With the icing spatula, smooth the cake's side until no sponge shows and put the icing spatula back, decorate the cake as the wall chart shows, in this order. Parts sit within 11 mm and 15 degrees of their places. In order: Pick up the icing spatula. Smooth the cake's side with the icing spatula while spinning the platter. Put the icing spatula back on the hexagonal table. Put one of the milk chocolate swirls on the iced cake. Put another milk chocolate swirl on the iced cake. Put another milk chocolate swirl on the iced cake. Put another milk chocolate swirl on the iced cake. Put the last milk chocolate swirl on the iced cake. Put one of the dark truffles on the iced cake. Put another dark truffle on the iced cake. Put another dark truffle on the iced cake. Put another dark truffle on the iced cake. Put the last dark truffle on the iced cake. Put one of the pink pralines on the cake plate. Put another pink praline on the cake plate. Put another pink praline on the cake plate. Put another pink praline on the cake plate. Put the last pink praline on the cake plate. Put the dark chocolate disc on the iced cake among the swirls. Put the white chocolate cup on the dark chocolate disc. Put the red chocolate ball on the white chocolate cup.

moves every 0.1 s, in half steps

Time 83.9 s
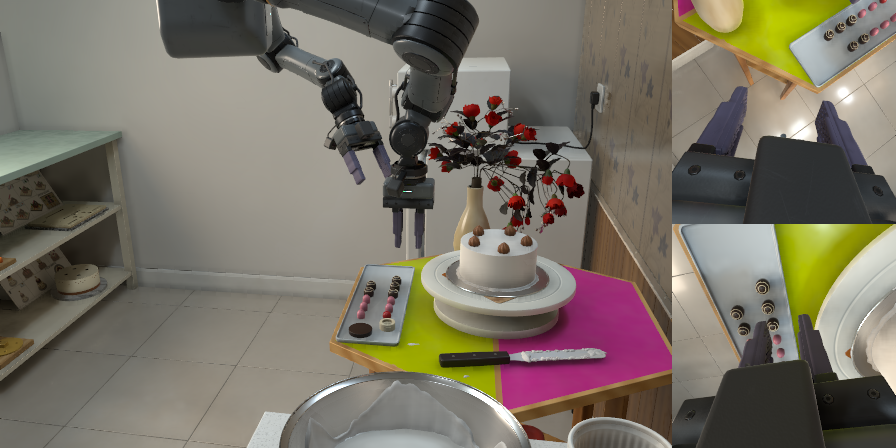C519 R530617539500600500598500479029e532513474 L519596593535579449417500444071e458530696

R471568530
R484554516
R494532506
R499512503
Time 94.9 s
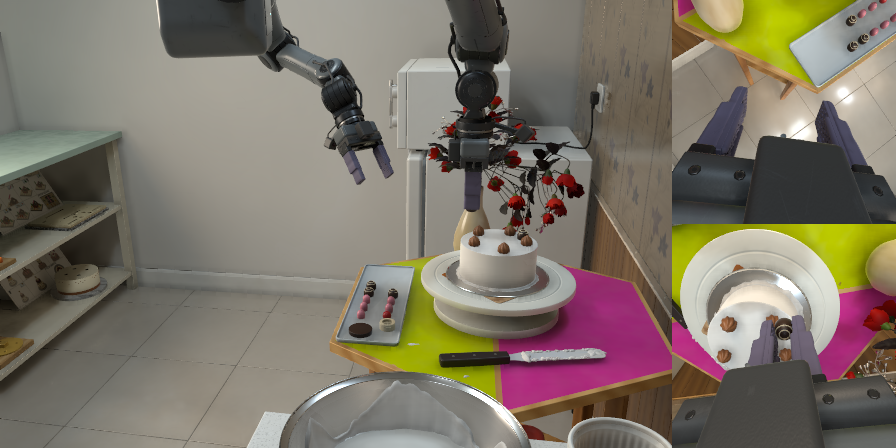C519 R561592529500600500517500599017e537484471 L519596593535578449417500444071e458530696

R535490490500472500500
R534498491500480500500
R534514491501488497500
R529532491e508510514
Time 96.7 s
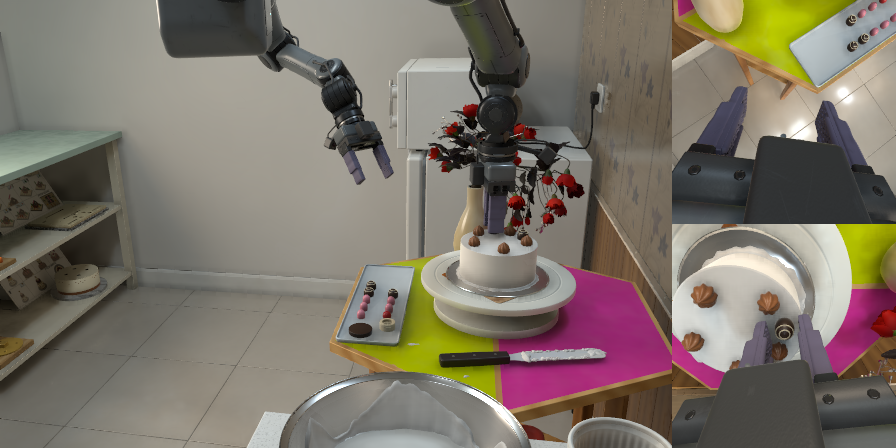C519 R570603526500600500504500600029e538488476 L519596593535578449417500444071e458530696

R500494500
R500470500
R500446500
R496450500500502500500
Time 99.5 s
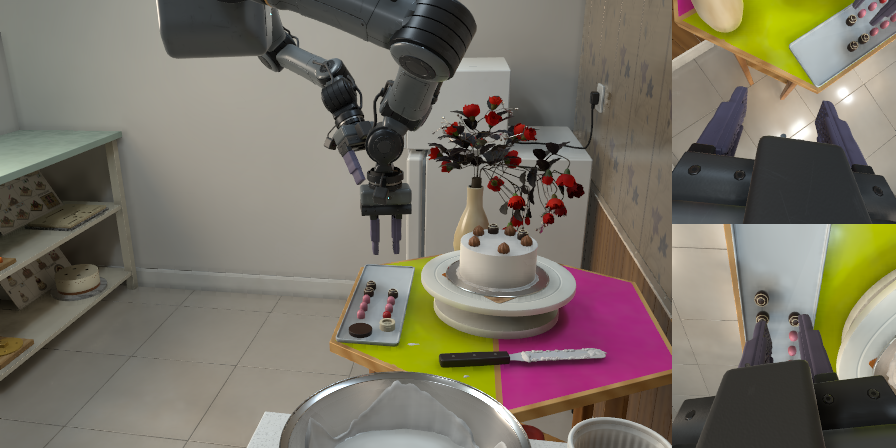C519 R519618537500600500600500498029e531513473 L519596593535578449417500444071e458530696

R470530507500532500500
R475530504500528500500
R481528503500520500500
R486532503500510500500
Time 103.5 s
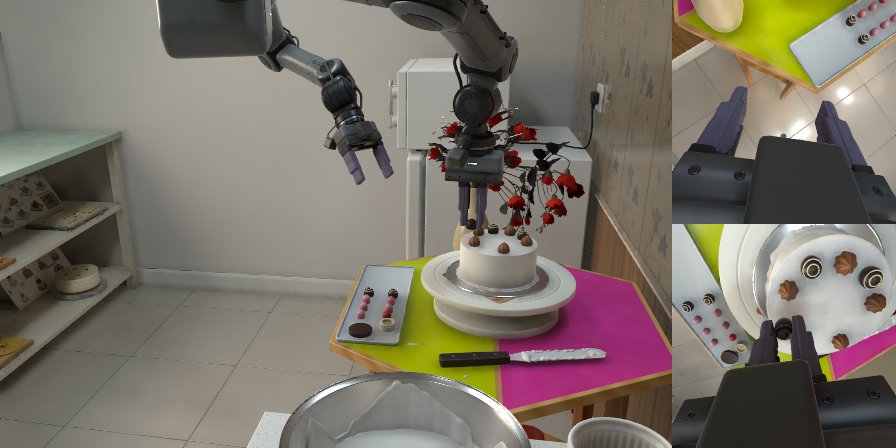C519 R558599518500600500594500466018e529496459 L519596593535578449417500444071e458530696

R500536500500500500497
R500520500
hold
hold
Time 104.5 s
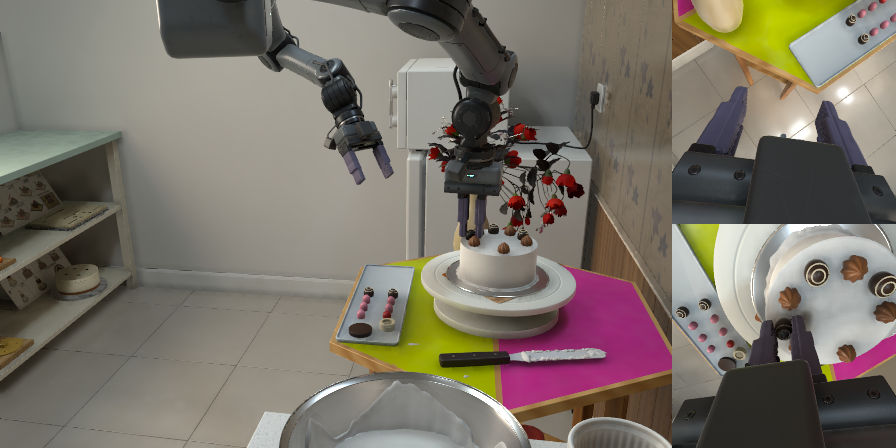C519 R558603518500600501594500466018e529499459 L519596593535578449417500444071e459530696

hold
hold
hold
R500484500
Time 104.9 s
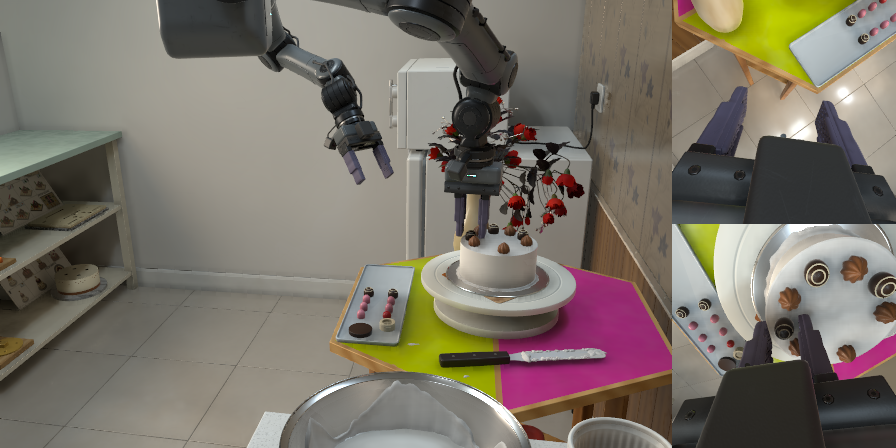C519 R558602518500600500594500466030e529499459 L519596593535578449417500444071e459530696

R500456500
R497444499e500468491
R488458502e501470493
R471482509500498500500e500486496
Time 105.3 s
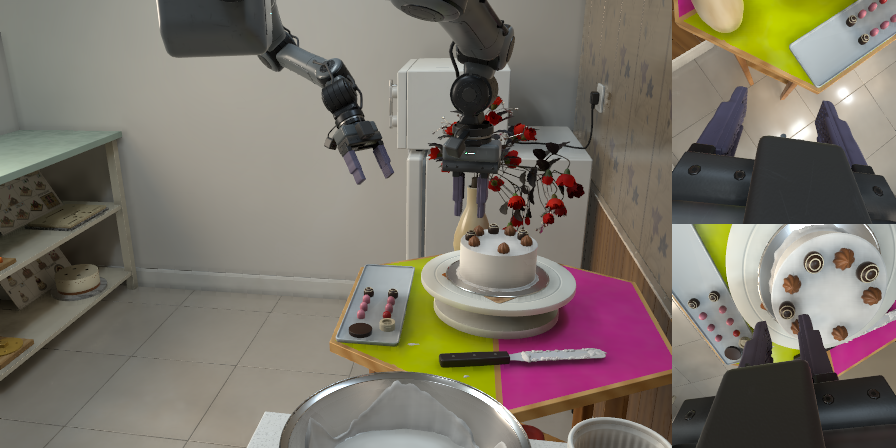C519 R556592518500600500594500466030e529494457 L519596593535578449417500444071e458530696

R453504514500496500500e497510499
R440522519500494500500e496522502
R432540521500494500500e498528505
R427554521500492500500
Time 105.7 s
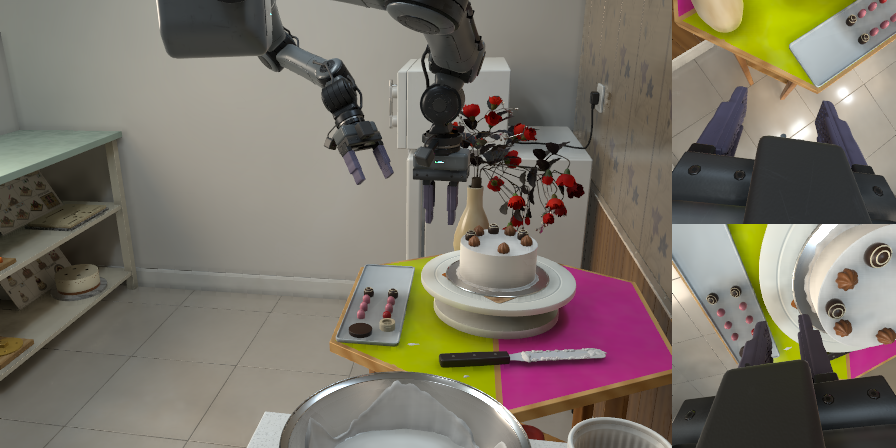C519 R542599523501600500595499470030e528497457 L519596593535578449417500444071e458530696

R429562521500492500500
R435568522501494502500
R440572519501494502500
R450574516500492500500
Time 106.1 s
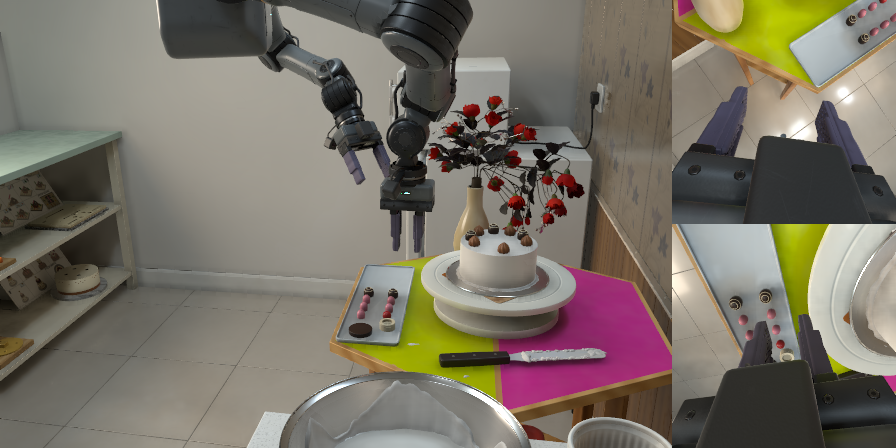C519 R528614527500600500597500476030e527508461 L519596593535579449417500444071e459530697

R461578512500492500500e496546525
R474570510
R487554505
R494534501
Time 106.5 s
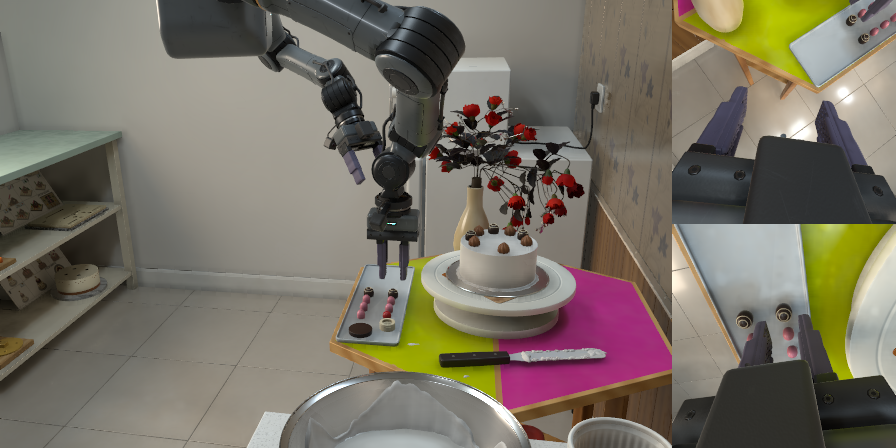C519 R523628529500600500598500478030e526517466 L519596593535579449417500444071e459530696

R499514498
hold
hold
hold
R501524502499498498497
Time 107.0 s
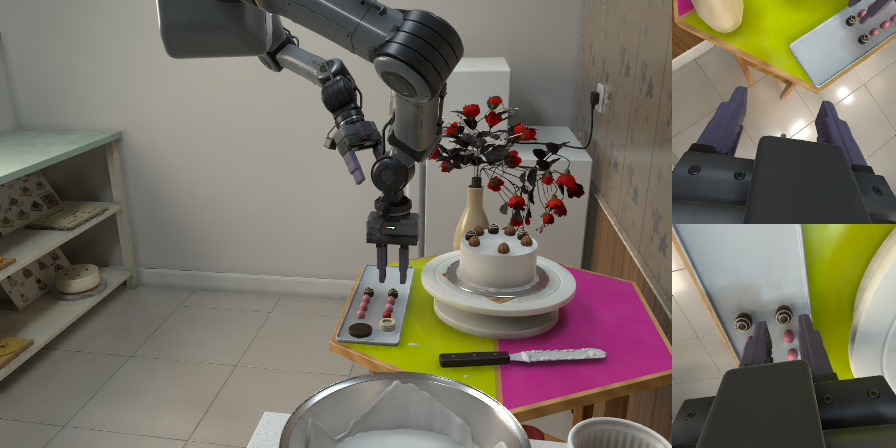C519 R523629529500600500598500478030e526518466 L519596593535578449417500444071e459530696

R501546502
R497536504500498500500
R501514502500498500497
R502504499
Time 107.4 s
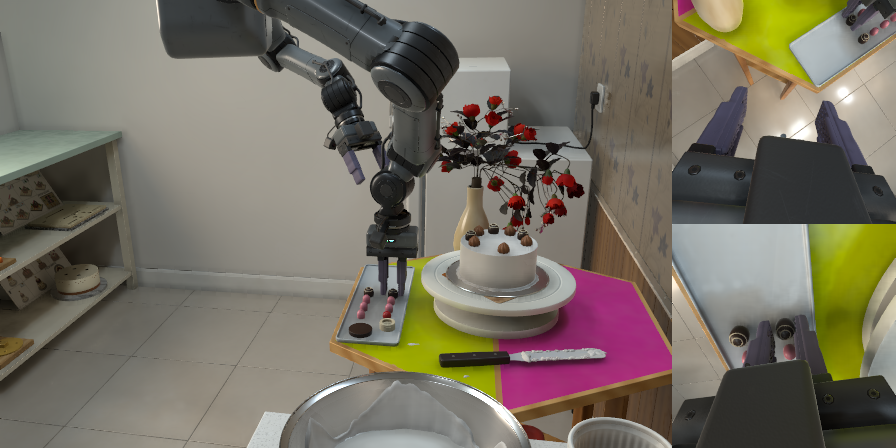C519 R523636529500600500598500480023e525522468 L519596593535578449417500444071e459530696

R499502498500500500497
hold
R500500500500500500497
hold
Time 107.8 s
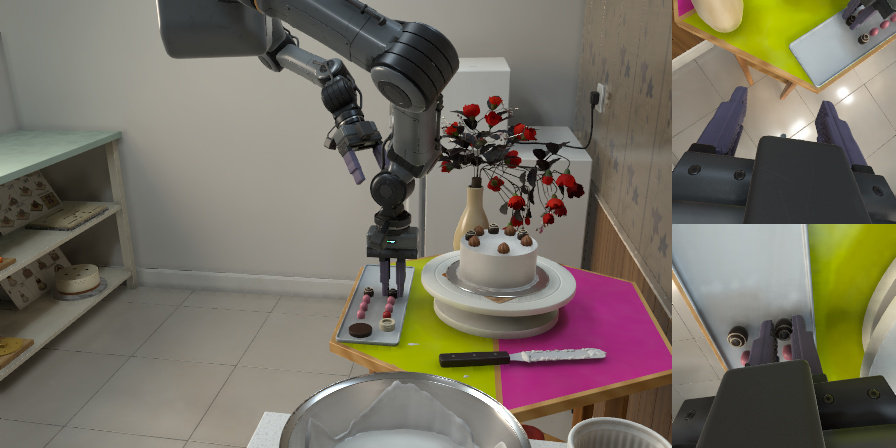C519 R523636529500600500598500480018e525522468 L519596593535578449417500444071e459530696

R500498500500500500497
hold
R500496500
R500476500
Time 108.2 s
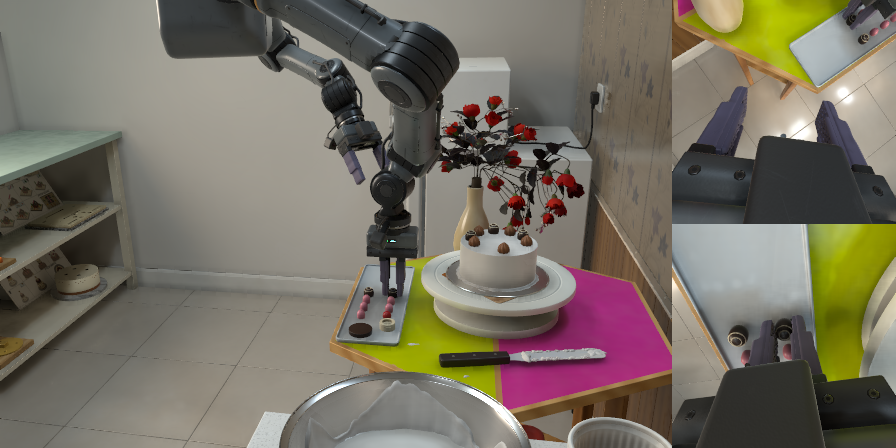C519 R523636529500600500598500480018e525522468 L519596593535578449417500444071e459530696

R500454500e509474491
R504448498500494500500e512466489
R507452496500486500500
R513450491500476500500
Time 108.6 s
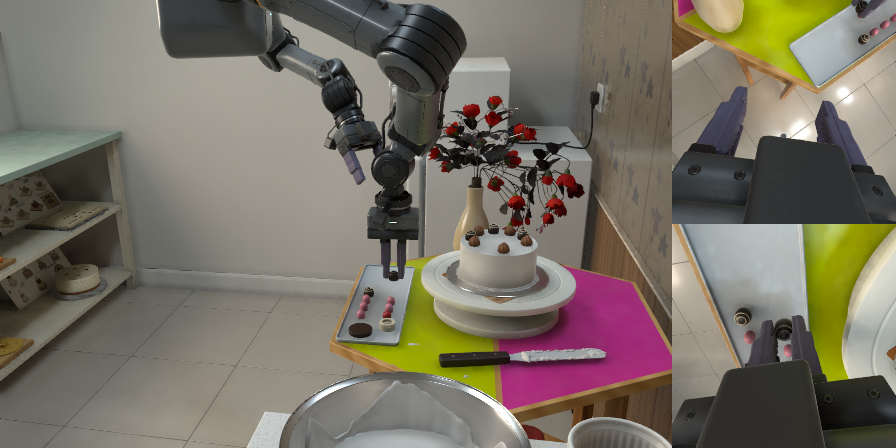C519 R524625528500600500599500485018e527516465 L519596593535578449417500444071e458530696

R520444487500468500500
R527444483500464500500
R531446481500464500500
R532448480498464501500
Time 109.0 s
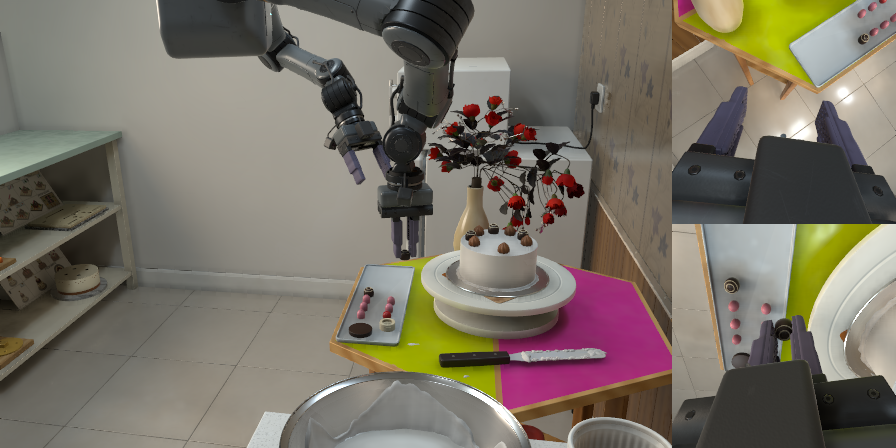C519 R529613525501600500599499511018e528506461 L519596593535578449417500444071e458530696

R535450476498464501500e504450482
R539454476500462500500e501450481
R542456472500464500500
R542458472498464501500
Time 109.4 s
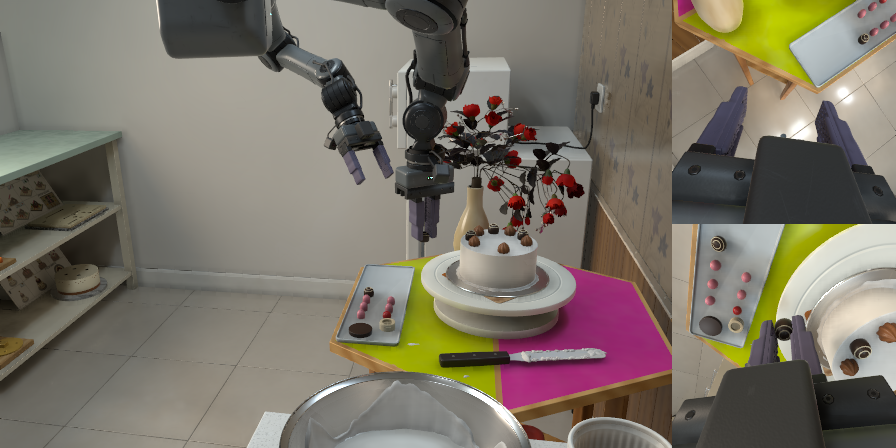C519 R538602519501600500592499539018e528496456 L519596593535578449417500444071e458530696

R545462473500464500500
R547464474500464500500
R547468470500464500500
R552472469500464500500
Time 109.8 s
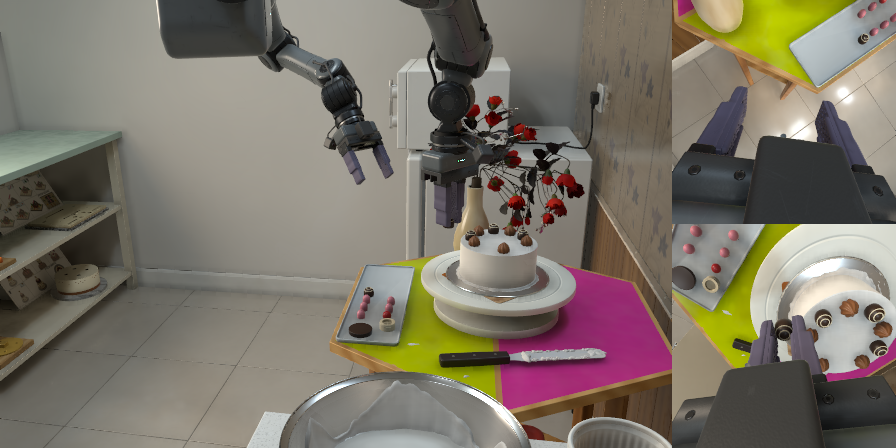C519 R548594513500600500578500563018e526489453 L519596593535578449417500444071e458530696

R550478470500466500500
R546486472499474498500
R540496473499482498500
R532514480
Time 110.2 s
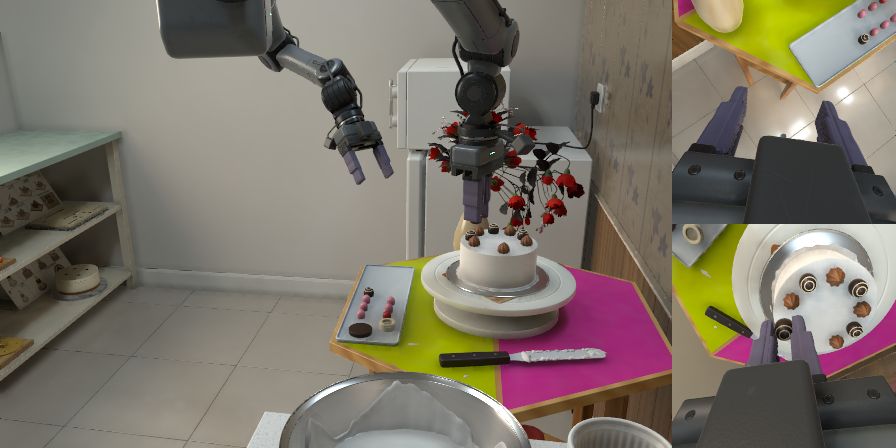C519 R558591507501600500563499577018e525486452 L519596593535578449417500444071e458530696

R525532484e509510513
R513546491
R504548498500500500500
R500536500
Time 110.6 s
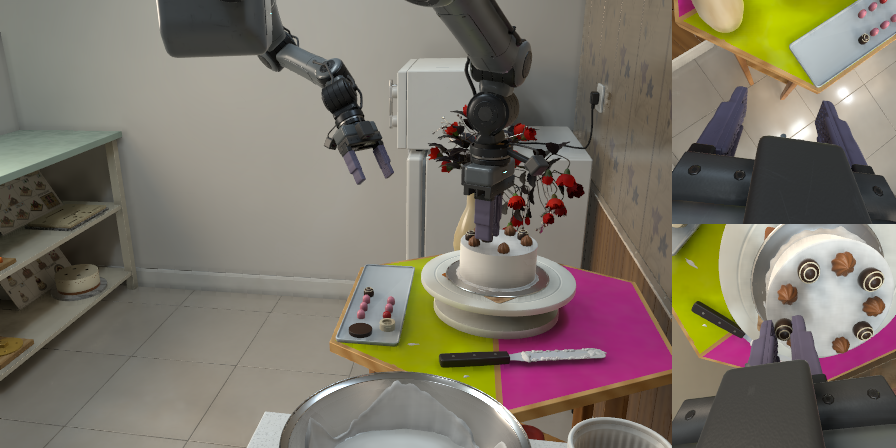C519 R562600505500600500563500578018e527489454 L519596593535578449417500444071e458530696

R500518500
R500506500
R500502500
hold
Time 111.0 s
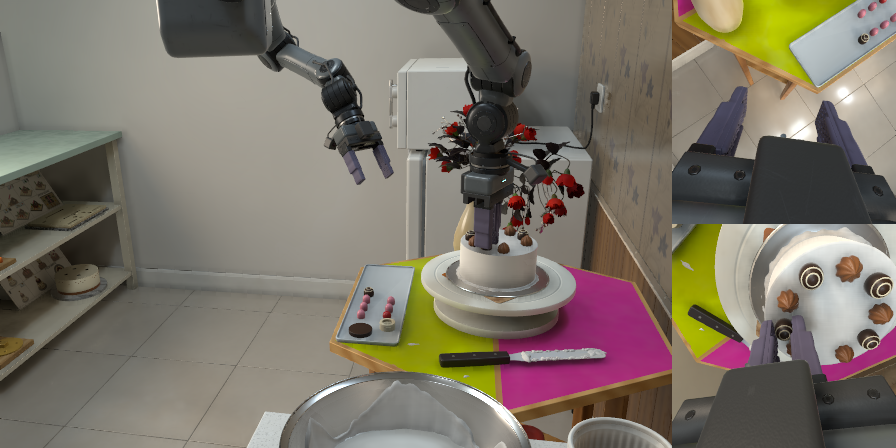C519 R562602505501600500563500578018e527491455 L519596593535578449417500444071e458530696

hold
R500500500500500500512
hold
hold
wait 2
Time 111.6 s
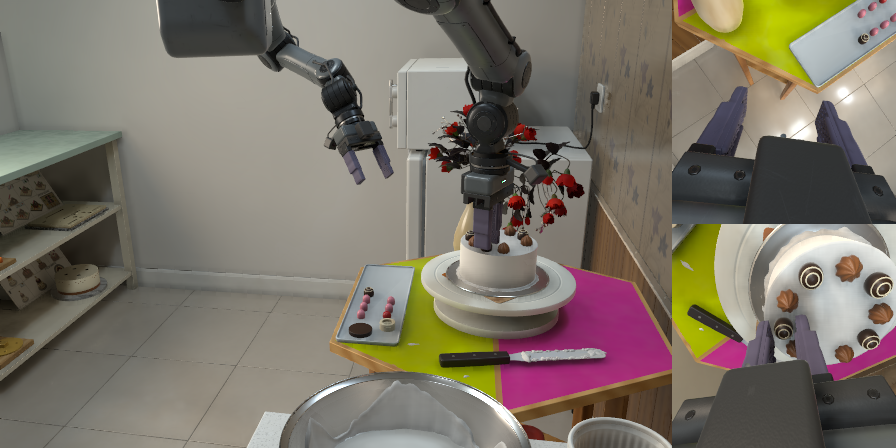C519 R562602505501600500563500578030e527491455 L519596593535578449417500444071e458530696

hold
R500494500
R500470500
R498446501
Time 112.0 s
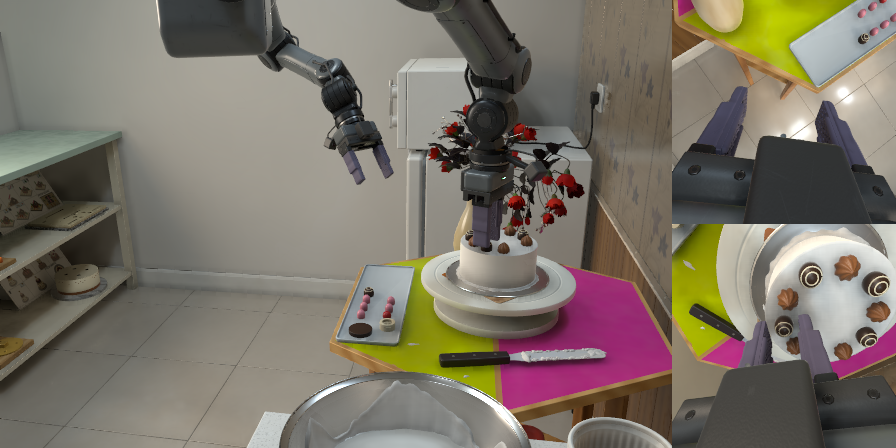C519 R561600505501600500563500578030e527489454 L519596594535578449417500444071e458530696

R490450503500504500500
R480466509500508500500
R463486516500516500500
R450502521500526500500e499500498
